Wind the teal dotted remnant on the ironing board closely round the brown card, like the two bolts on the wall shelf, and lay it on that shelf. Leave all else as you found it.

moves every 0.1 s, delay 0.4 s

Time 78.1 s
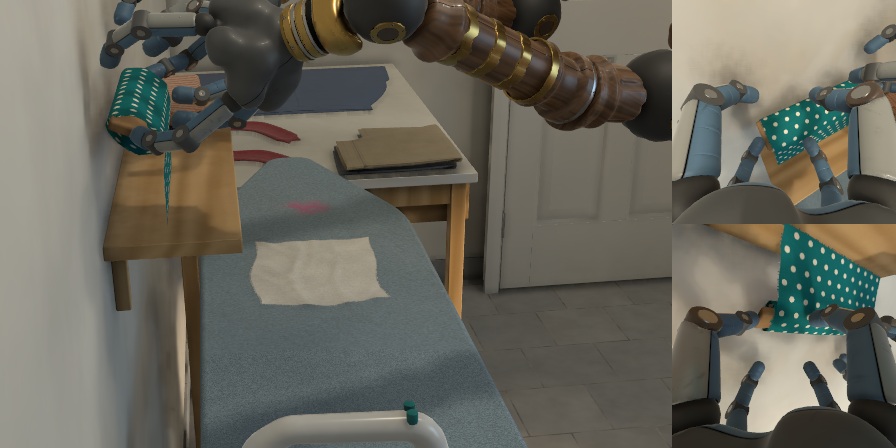C523 R442574558422538450521441422100t500441679i560500678m500560679r440500679e577580653 L448574515412538529501440580100t500560679i560500679m500441679r440500678e598584541

R513517500501500489500t500505498 L510517505502500489500
R512517500501500489500 L510517505502501489500m497508499
R511515499501499489500 L509515505502501489500
R510514499500499490500t500505499 L509515505502501490500
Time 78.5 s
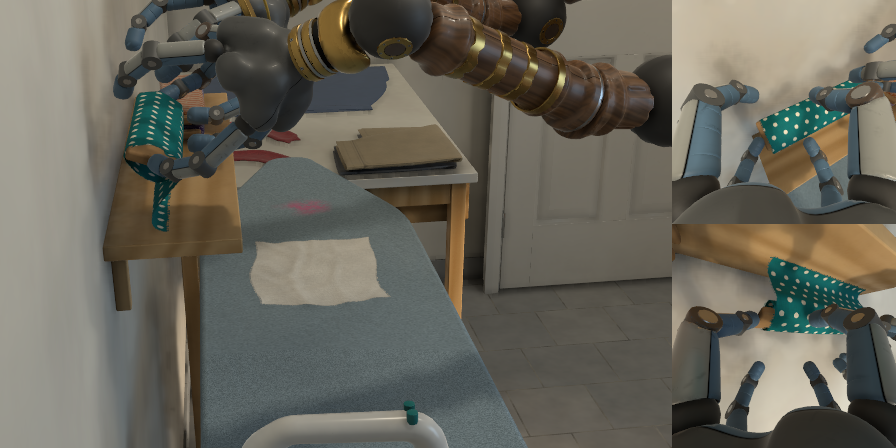C523 R446582559426546450515440422100t500441679i560500678m500560679r440500679e579581654 L452582515416546530495440580101t500560679i560500679m500440679r440500678e599585541

R509513499500500491500t500505500 L508514505502501491500
R509513499500500491500 L507513504502501492500
R509511499500499492500 L506511504502500493500
R508510498500499494500 L506511504502500494500
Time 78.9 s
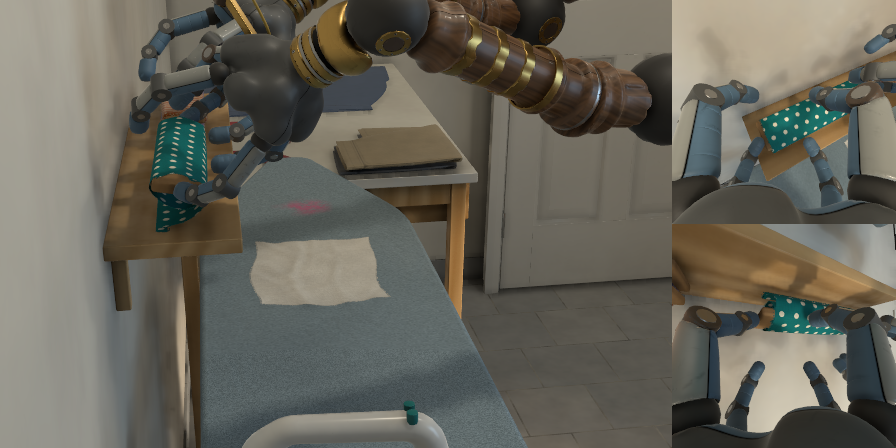C523 R451590559435558452505440420100t500440678i560500678m500560679r440500679e577580653 L457590516424558531486440578101t500560679i560500679m500440679r440500678e598584540

R506509499500500496500 L505509504501501495500
R504506498500500497500 L503506503501501497500
R503502498 L501503503
R503500498
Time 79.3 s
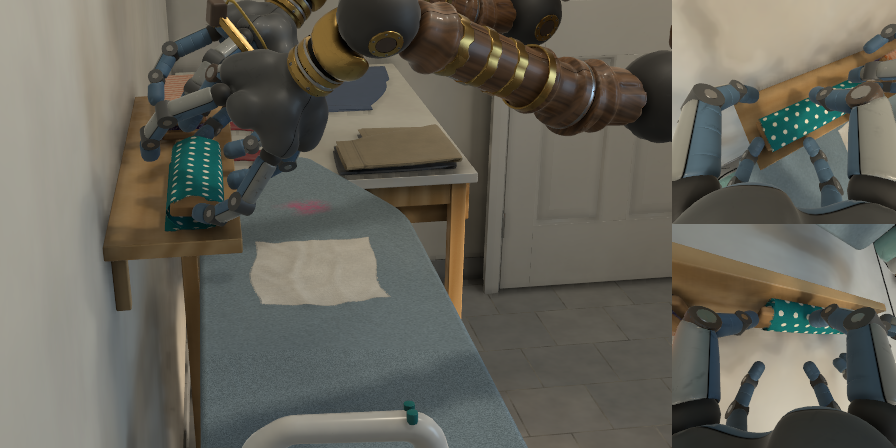C523 R454596560442566452498440420100t500440679i560500678m500560679r440500679e576579653 L460596516431565532479440577101t500560679i560500679m500440679r440500678e596583540

hold
hold
hold
R502499503 L501499499
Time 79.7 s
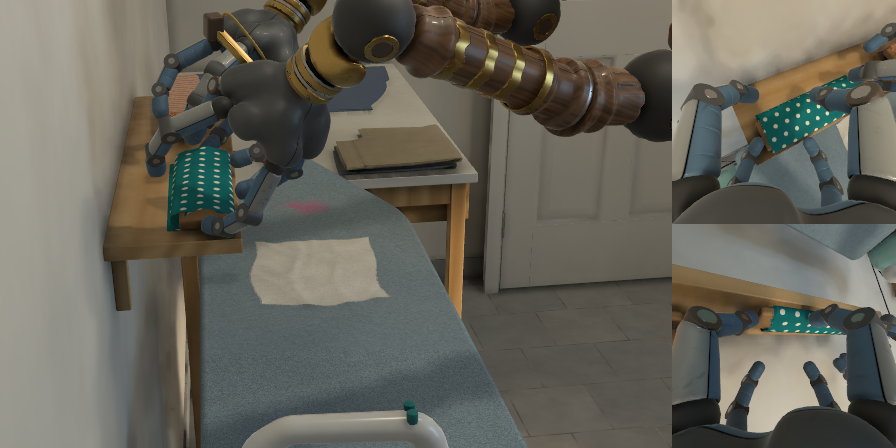C523 R455598560444568453496441419100t500440679i560500678m500560679r440500679e576578652 L460599517434568532477441577101t500560679i560500679m500440679r440500678e596583540

R501499508 L502498494501500500500
R501495510t500504500 L503494491m497507499
R503489511t500501500 L505489491m499502499
R508480510499500502500t500496501e499500508 L511481494500500501500m502495501
R516473507t500494500i501500500m500501500r499500500 L517474498500500502500t500502500i502500500m503491501r498500500
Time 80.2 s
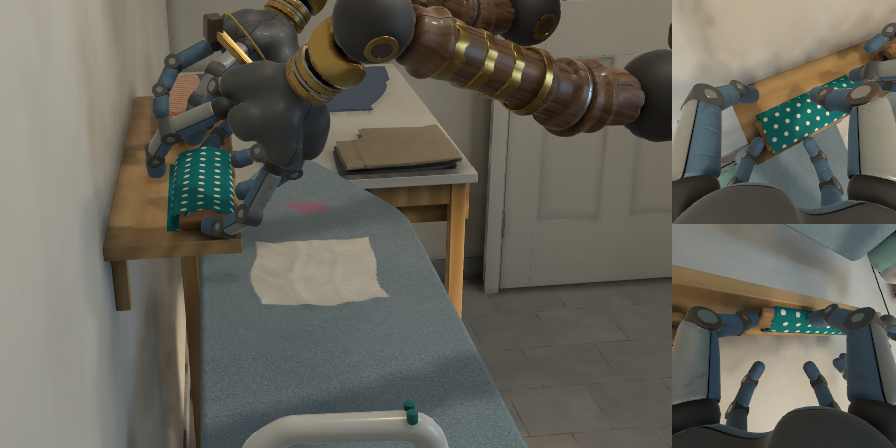C523 R455599561444568453496441419098t500443678i560500678m500560679r440500679e576579653 L461598516434568533477441577097t500560679i560500679m499443678r440500678e596582539

R527473506500500502500t500489500i507500500m500506500r494500500 L527473502500500503500t500507500i508500500m503486501r492500500
R535476506500500502500t500486500i512500500m500512500r488500500 L535475505t500513500i513500500m501484500r487500500
R543481505t500483500i517500500m500516500r484500500 L543481507500500501500t500516500i517500500m500482500r483500500
R548485505500500501500t500483500i518500500m500518500r482500500 L547485508t500518500i518500500m500481500r481500500
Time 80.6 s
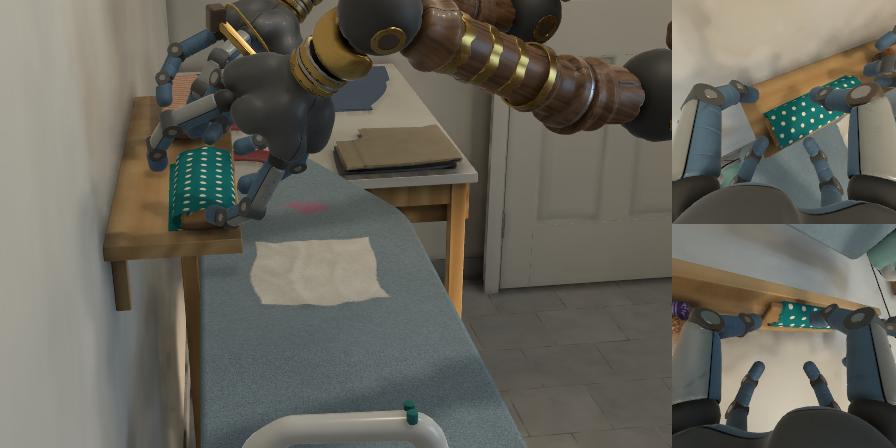C523 R457593565443567452497440420097t500443679i560500678m500560679r440500679e578580656 L464593512433567533478440577096t500560679i560500679m498445678r440500678e596583538

R550487505t500486500i515500500m500515500r485500500 L549487509i513500500
R550487504t500492500 L549487509500501500500i508500500r492500500
R547488504m500504500 L546488508
R543490504500499500500 L542490507
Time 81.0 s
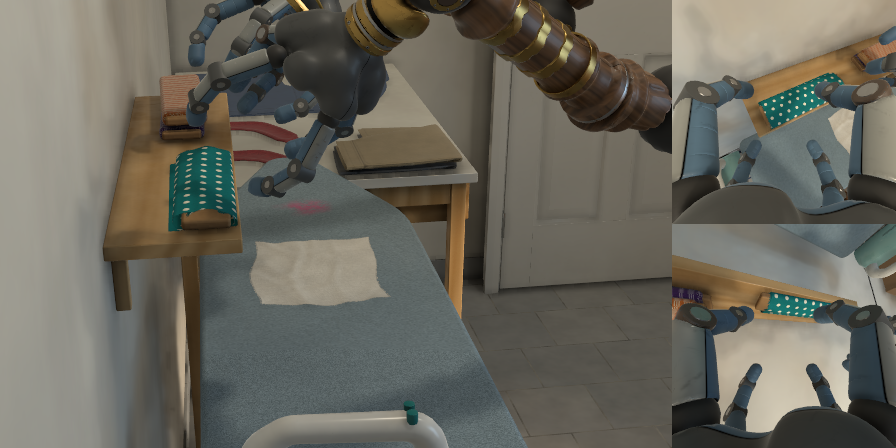C523 R473583567441565452499440420127t500426679i573500679m500573679r427500679e589587658 L480583514431565532479440577129t500575679i574500679m500426679r426500679e608590539

R533492503 L532492507501501500500
R522495503500500500500 L522495505
R511498502 L511498503
hold
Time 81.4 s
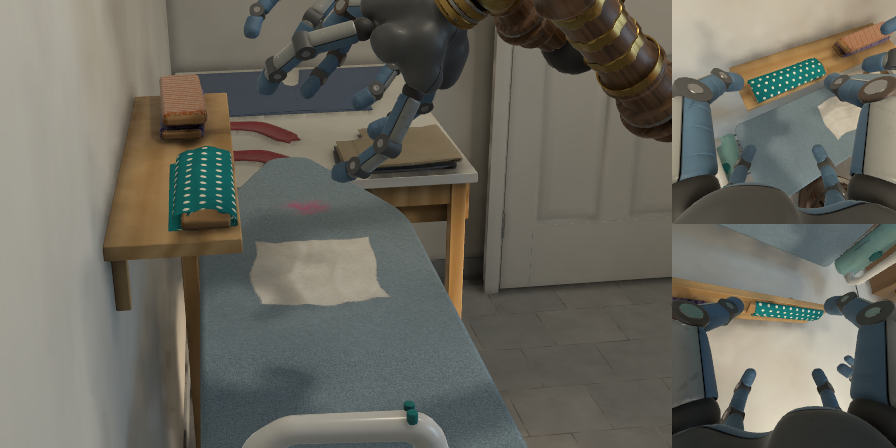C523 R494577569441565452499440420149t500415679i585500679m500584679r415500679e601594657 L500577517431565532479440577149t500584679i584500679m500416679r416500679e621596539

L500499501500500500500
hold
hold
L502499501
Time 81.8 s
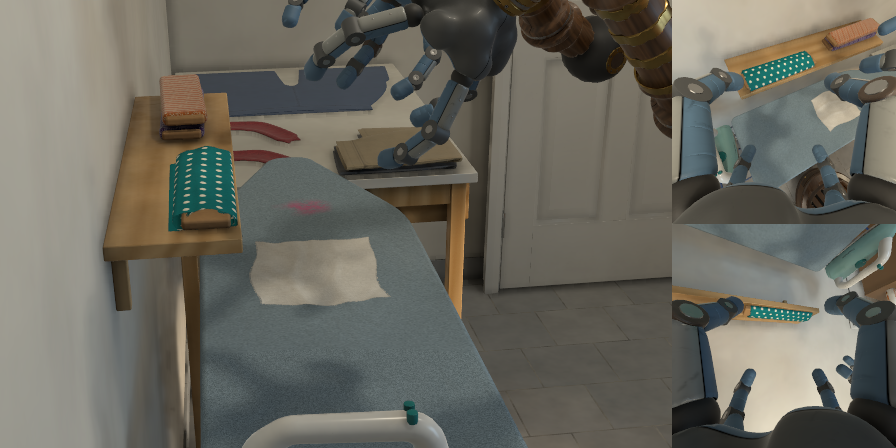C523 R502575569441564452499440420149t500415679i585500679m500584679r415500679e605595656 L508575519431564532480440577149t500585679i585500679m500416679r416500679e625597538

R503498500
R503499500 L502499500
R502499501
hold
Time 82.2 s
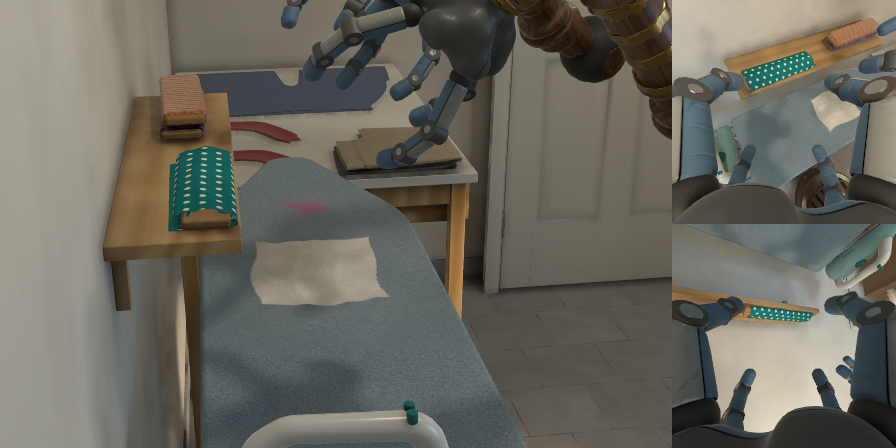C523 R501575569441565452499440420149t500415679i585500679m500584679r415500679e605595656 L508575519431564532480440577149t500585679i585500679m500416679r416500679e625597538

hold
hold
hold
hold
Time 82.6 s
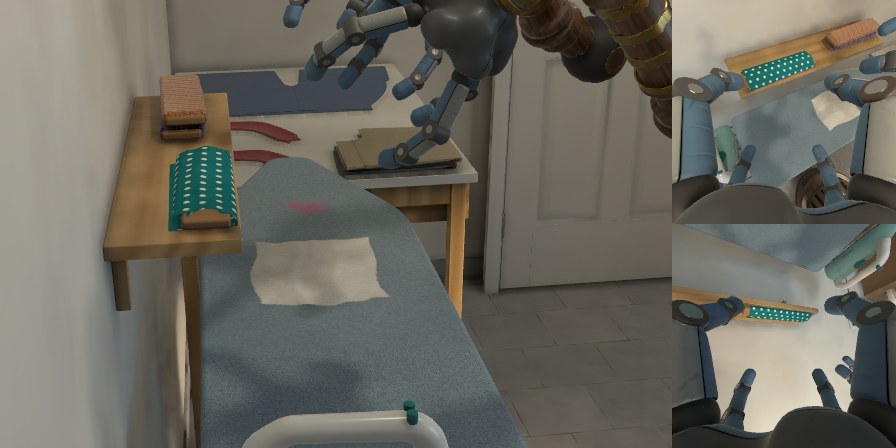C523 R502575569441565452499440420149t500415679i585500679m500584679r415500679e605595656 L508575519431564532480440577149t500585679i585500679m500416679r416500679e625597538

hold
hold
hold
hold
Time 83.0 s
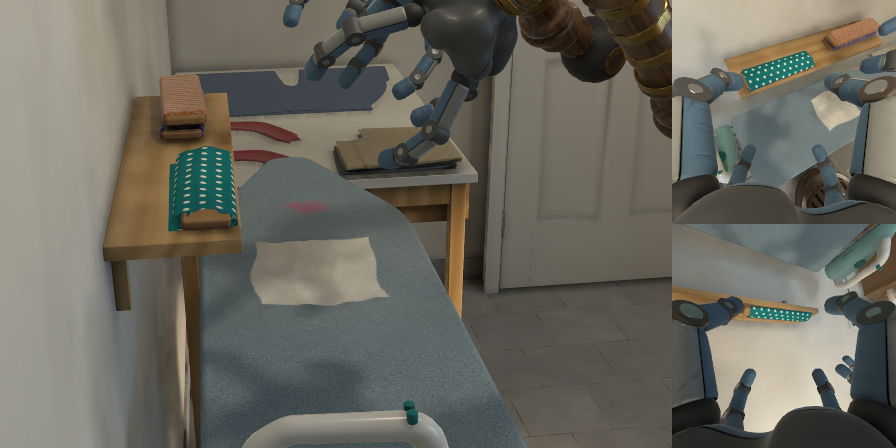C523 R502575569441565452499440420149t500415679i585500679m500584679r415500679e605595656 L508575519431564532480440577149t500585679i585500679m500416679r416500679e625597538

hold
hold
hold
hold
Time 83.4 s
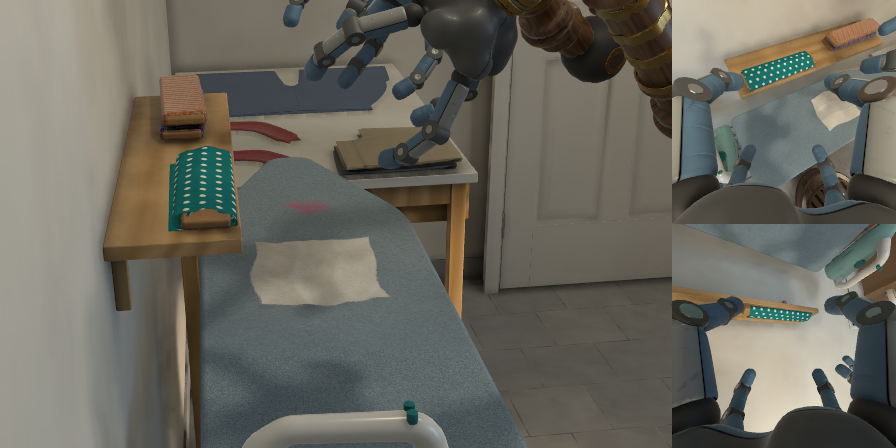C523 R502575569441565452499440420149t500415679i585500679m500584679r415500679e605595656 L508575519431564532480440577149t500585679i585500679m500416679r416500679e625597538

done
